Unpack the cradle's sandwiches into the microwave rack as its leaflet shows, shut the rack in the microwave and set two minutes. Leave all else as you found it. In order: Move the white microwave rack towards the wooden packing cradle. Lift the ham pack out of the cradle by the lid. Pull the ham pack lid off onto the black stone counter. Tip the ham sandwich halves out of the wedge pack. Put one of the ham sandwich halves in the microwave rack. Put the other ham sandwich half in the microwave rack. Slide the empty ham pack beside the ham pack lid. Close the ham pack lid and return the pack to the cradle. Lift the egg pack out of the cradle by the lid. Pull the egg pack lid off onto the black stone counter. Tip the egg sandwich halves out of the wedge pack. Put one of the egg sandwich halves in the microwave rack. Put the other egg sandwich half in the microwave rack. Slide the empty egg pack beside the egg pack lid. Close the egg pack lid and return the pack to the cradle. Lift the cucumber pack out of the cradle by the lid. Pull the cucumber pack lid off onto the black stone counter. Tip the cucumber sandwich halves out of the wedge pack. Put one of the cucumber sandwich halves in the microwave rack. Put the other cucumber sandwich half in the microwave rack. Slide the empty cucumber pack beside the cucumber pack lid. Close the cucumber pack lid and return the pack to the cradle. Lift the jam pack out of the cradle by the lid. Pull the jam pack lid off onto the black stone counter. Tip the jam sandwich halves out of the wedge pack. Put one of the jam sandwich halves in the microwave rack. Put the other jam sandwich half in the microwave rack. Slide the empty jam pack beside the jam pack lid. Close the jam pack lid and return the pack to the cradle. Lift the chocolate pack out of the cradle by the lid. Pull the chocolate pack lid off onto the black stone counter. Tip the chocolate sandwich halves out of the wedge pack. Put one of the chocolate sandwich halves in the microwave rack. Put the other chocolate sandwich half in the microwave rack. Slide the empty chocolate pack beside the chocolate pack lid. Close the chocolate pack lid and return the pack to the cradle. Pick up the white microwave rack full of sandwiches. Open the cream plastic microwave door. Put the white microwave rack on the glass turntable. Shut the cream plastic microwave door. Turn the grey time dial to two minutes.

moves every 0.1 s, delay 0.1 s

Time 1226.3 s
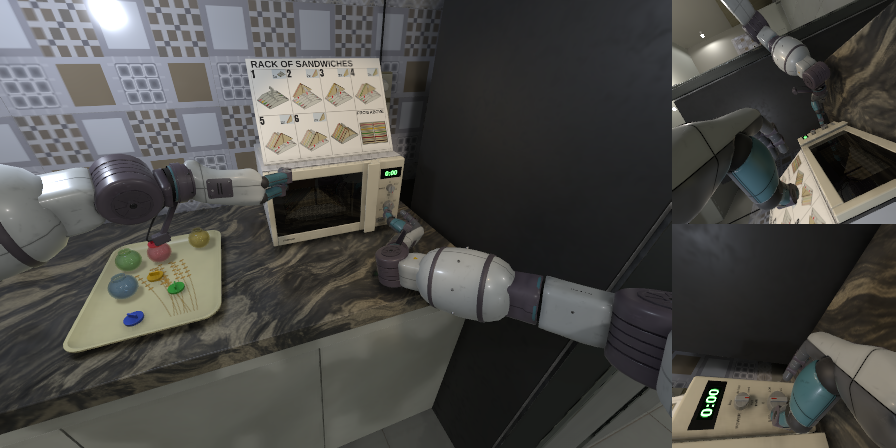C532 R551607445475482595588537530030t521523653i522593655m508554593e615583310 L463557391520517596402500520055t522480653i530404655m506404654e343544269 E499532

R495499512
R497499509
R499500505
R499500502
hold
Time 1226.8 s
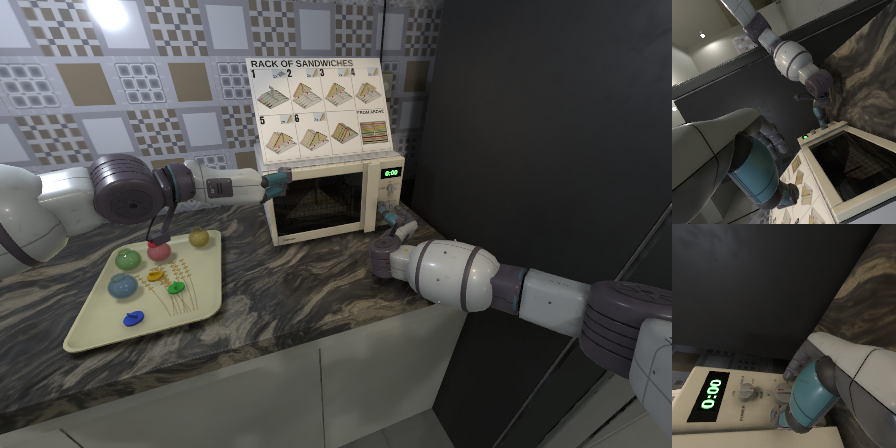C532 R548606451476482595588537529030t521523653i522593655m508554593e609583313 L463557391520517596402500520055t522480653i530404655m506404654e343544268 E499532

hold
Rt500503500i500497500
Rt500506500i500494500
Ri501494500
Rt500504500i501494500
Rt500504500i501494500
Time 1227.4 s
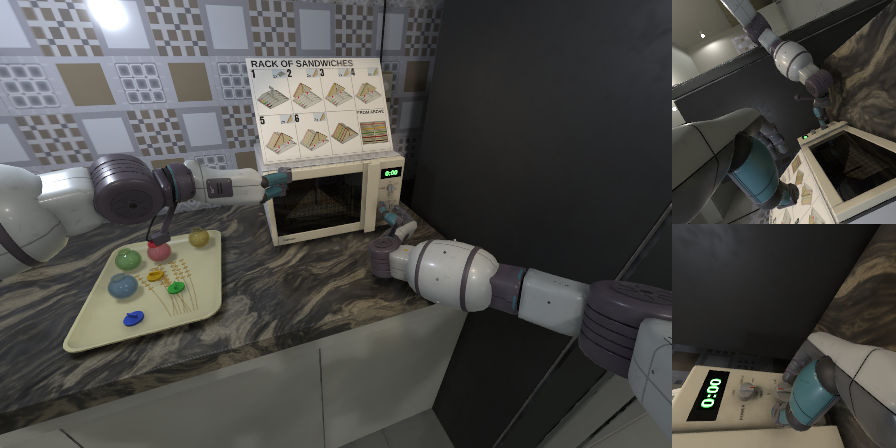C532 R548606451476482595588537529023t521528653i522588655m508554593e609583313 L463557391520517596402500520055t522480653i530404655m506404654e343544268 E499532

Ri500494500
Rt500504500i500499500
Rt500504500
Rt500504500
Rt500504500
